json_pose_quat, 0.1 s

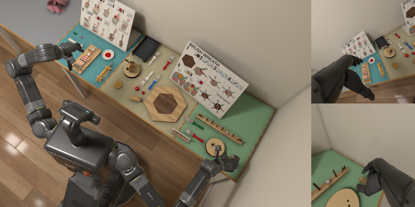R 310 -718 88, 58 -3 -82, 9 -99 10, 22, tips 15 21 124, 15 73 125, 6 44 74, -10 40 66, -21 39 60. L 416 200 372, 0 0 -100, -100 0 0, 96, tips 15 12 123, 21 -106 124, 4 -106 125, -13 -107 122, -28 -104 102. Base. Camera -53 -426 1419, 35 14 -93, 37 -93 0
{"right": {"position": [0.310, -0.718, 0.088], "rotation": [0.036, 0.951, 0.058, 0.300], "gripper": 0.022, "thumb": [0.015, 0.021, 0.124], "index": [0.015, 0.073, 0.125], "middle": [0.006, 0.044, 0.074], "ring": [-0.010, 0.040, 0.066], "little": [-0.021, 0.039, 0.060]}, "left": {"position": [0.416, 0.200, 0.372], "rotation": [0.001, -0.707, 0.707, 0.000], "gripper": 0.096, "thumb": [0.015, 0.012, 0.123], "index": [0.021, -0.106, 0.124], "middle": [0.004, -0.106, 0.125], "ring": [-0.013, -0.107, 0.122], "little": [-0.028, -0.104, 0.102]}, "base": [0.000, 0.000, 0.000]}

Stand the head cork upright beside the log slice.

{"right": {"position": [0.302, -0.737, 0.083], "rotation": [0.045, 0.932, -0.060, 0.355], "index": [0.015, 0.072, 0.125], "middle": [0.006, 0.044, 0.073]}}
